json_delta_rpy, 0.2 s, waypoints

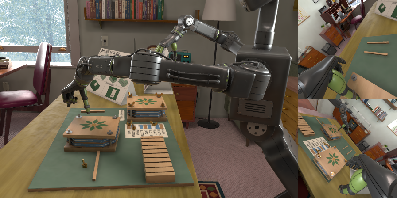R 463 -238 271, 0 0 -100, 69 72 0, 65, tips 15 7 124, 21 87 125, 4 87 125, -13 87 121, -27 90 109. L 691 209 124, 0 -6 -100, -98 21 -1, 72, tips 15 12 123, 15 -105 124, 7 -44 74, -10 -40 66, -22 -39 59. Base. Camera 23 1074 508, 36 -88 -31, -92 -38 2

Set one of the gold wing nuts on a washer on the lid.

{"right": {"position": {"x": 0.5, "y": 0.1, "z": -0.1}, "thumb": {"thumb_x": 0.1, "thumb_y": -0.3, "thumb_z": 0.0}, "index": {"index_x": 0.0, "index_y": 0.2, "index_z": 0.0}, "middle": {"middle_x": 0.0, "middle_y": 0.2, "middle_z": 0.0}, "ring": {"ring_x": 0.0, "ring_y": 0.2, "ring_z": 0.0}, "little": {"little_x": 0.1, "little_y": 0.0, "little_z": 0.0}}, "left": {"position": {"x": -38.3, "y": -25.1, "z": 0.6}, "rotation": {"roll": 0.7, "pitch": 0.1, "yaw": 5.0}, "grip": 0.55, "thumb": {"thumb_x": 0.0, "thumb_y": -18.0, "thumb_z": 2.0}, "index": {"index_x": 0.0, "index_y": 17.0, "index_z": 2.0}, "middle": {"middle_x": 0.0, "middle_y": 0.0, "middle_z": -0.8}, "ring": {"ring_x": 0.0, "ring_y": 0.1, "ring_z": 0.0}, "little": {"little_x": 0.4, "little_y": -0.1, "little_z": -0.6}}}
